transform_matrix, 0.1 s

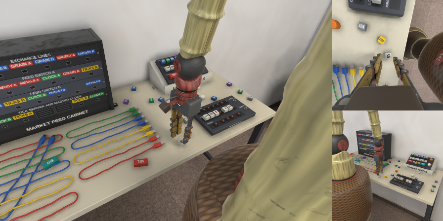R 376 69 53, -1 0 -100, -92 -39 0, 36. Base. Camera -57 274 570, 72 -24 -65, -29 -96 3
matrix: 0.390 -0.921 -0.007 0.376 -0.921 -0.390 0.005 0.069 -0.007 0.005 -1.000 0.053; gripper: 0.036
base: 0.000 0.000 0.000

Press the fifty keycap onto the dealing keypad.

matrix: 0.390 -0.921 -0.007 0.376 -0.921 -0.390 0.004 0.067 -0.006 0.005 -1.000 0.050
